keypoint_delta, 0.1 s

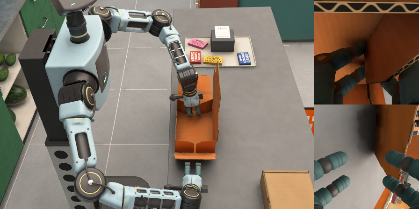R 70 1136 822, 12 53 84, 3 -84 53, 41, tips 19 -29 114, 19 29 116, -19 29 116, -19 -30 116. L 101 1191 1200, 16 99 5, 6 -6 100, 0, tips 18 7 130, 19 -6 129, -19 -3 129, -19 11 132. Base. Camera 2070, -4 68 73, 100 5 0

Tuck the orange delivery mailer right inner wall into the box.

R502516511499491505499505495t500506497i500492496m500492496r500509496 L498510499503499500503499500t501475484i500534475m500531475r500459468 B500500500
